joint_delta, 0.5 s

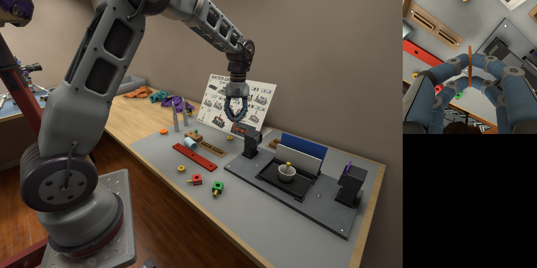R joints -19 33 88 0 62 49, 861 191 950, -6 -2 -100, 87 -50 -4, 0, tips 18 -6 146, 18 8 146, -18 7 146, -18 -8 146. Torso joints 353. Base. Camera 489 -401 1291, 30 80 -52, 92 -38 -6

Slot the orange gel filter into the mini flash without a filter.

R582557367485599788500t500522487i500470481m500469480r500529481 B500500500
